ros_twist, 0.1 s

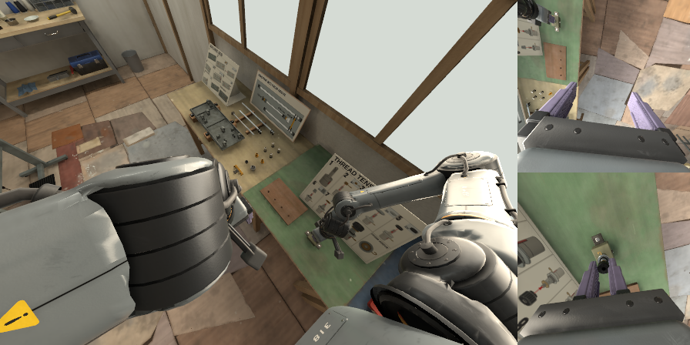R 171 -334 80, 0 0 -100, 20 98 0, 21. L 319 -31 490, 0 0 -100, 0 100 0, 94. Base. Camera 214 -40 879, 41 -30 -86, -60 -80 0

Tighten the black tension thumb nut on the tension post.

right_twist: {linear: {x: 0.000, y: 0.000, z: 0.000}, angular: {x: 0.00, y: 0.00, z: 0.00}}
right_gripper: {position: 0.036}
left_twist: {linear: {x: 0.000, y: 0.000, z: 0.000}, angular: {x: 0.00, y: 0.00, z: 0.00}}
left_gripper: {position: 0.094}
cmd_vel: {linear: {x: 0.000, y: 0.000}, angular: {z: 0.00}}
